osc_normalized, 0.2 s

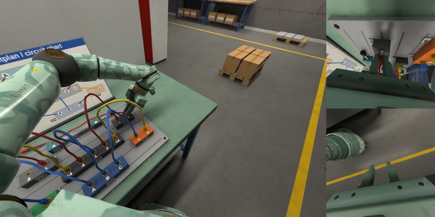R 331 -398 178, 0 1 -100, 75 -66 0, 34. L 472 264 69, -41 49 -77, -76 -65 0, 13. Base. Head 12 47. Camera 143 16 497, 66 14 -74, 21 -98 0

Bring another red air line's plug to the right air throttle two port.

[0.000, 0.000, 0.000, 0.000, 0.000, 0.000, 0.39, -0.004, 0.006, 0.000, 0.000, 0.000, 0.000, 1.00, 0.000, 0.000, 0.000, 0.000, 0.000]
